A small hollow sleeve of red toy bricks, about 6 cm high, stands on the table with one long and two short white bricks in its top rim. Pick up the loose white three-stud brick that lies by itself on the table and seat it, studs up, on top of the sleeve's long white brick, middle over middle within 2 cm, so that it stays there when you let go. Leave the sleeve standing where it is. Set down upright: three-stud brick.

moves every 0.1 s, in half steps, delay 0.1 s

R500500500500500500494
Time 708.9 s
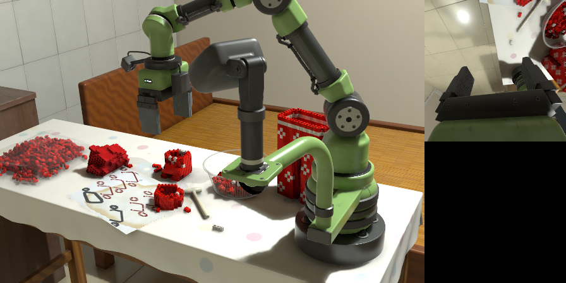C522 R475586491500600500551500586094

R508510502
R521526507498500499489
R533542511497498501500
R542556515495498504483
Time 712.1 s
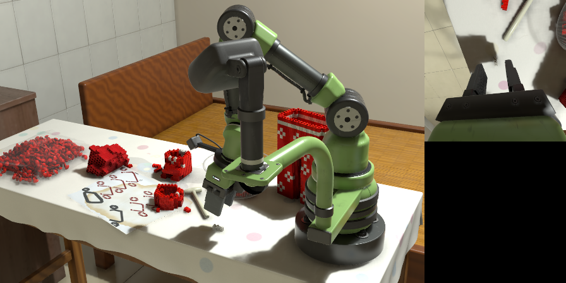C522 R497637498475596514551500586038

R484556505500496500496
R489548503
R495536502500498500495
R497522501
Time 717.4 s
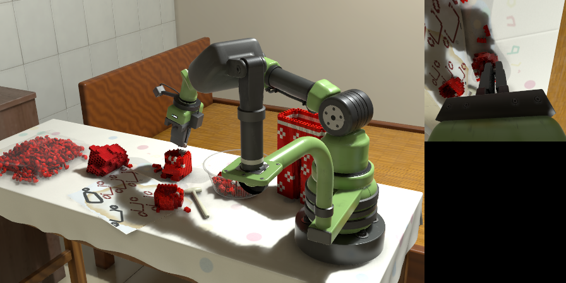C522 R472631574475596514550500587006

R503518499
R504514497
R506510497
R507510495
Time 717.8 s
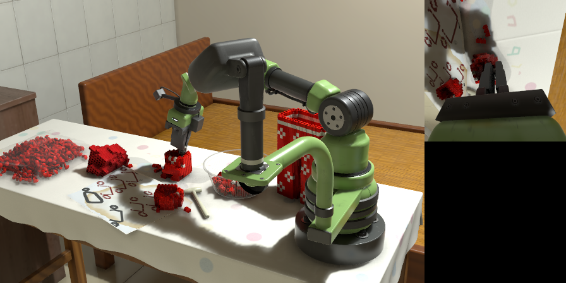C522 R472632575475596515549500587006

R503510495
R498510499
R496510500
hold
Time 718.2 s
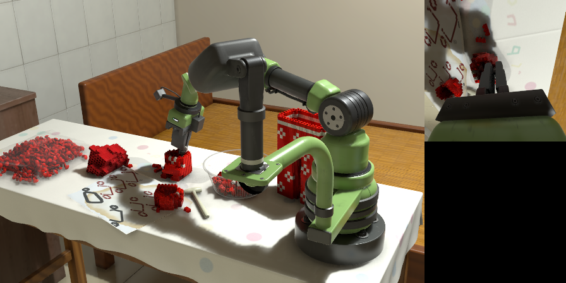C522 R472632574475596515549500587006

R499510497
R505508496
R505512496
R502518496
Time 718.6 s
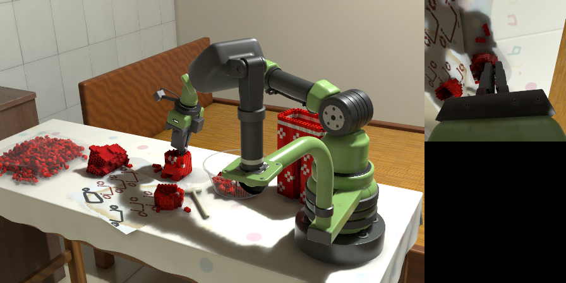C522 R472633574475596515549500587006

R501520498
hold
R501512498
R500504500
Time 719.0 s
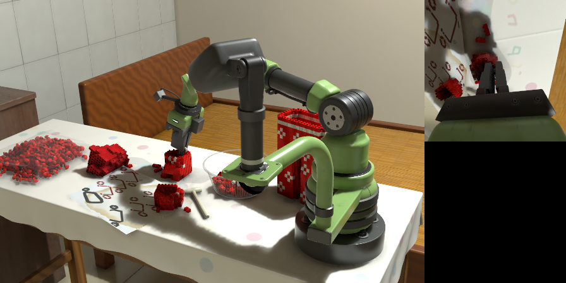C522 R472633574475596515549500587006

R500502500
hold
hold
hold
